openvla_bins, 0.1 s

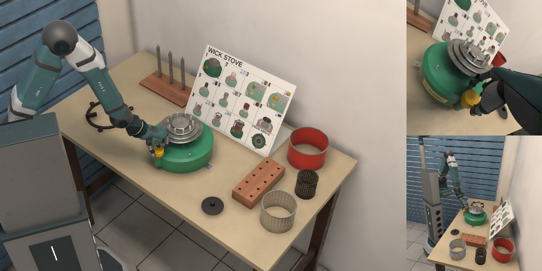R -164 51 1837, 1 71 70, 95 -22 21, 13, tips -4 27 124, 31 66 125, 6 44 70. Base. Camera 1427, 0 -71 -70

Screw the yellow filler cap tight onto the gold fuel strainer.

128 128 128 128 128 128 53 130 126 128 125 130 128 128 128 128 128 128 128
